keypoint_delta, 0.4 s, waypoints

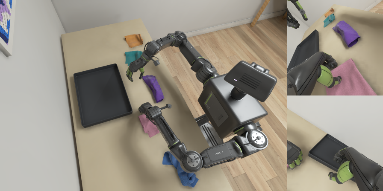R -43 876 663, -5 99 -17, -94 -10 -32, 40, tips 15 19 124, 21 74 125, 4 74 125, -13 75 122, -27 77 109. L 36 1035 495, 2 100 -5, 40 -5 -91, 37, tips 15 -21 125, 21 -73 126, 4 -73 125, -13 -73 122, -28 -76 109. Base. Camera 1835, 0 85 52, 100 0 0

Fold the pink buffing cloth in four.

R500500500496500498504500501t500500500i500500500m500500500r500500500l500500499 L500507500498500505502500496t500499500i500501500m500501500r500500500l500500500 B500500500
